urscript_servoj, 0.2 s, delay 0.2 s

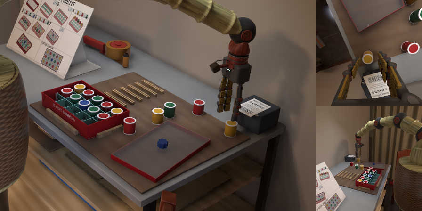R joints 39 65 19 33 0 63 -15, 673 -513 99, -1 1 -100, 41 91 0, 53. Torso joints 327. Base. Camera -626 -1236 913, 69 54 -49, 64 -76 7
servoj([0.6744, 1.1408, 0.3295, 0.5686, 0.0012, 1.1060, -0.2569])
rq_move(152)
set_torso([0.327])
set_base([0.000, 0.000, 0.0000])

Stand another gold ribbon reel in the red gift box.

servoj([0.6775, 1.2082, 0.2791, 0.5076, 0.0018, 1.1406, -0.2173])
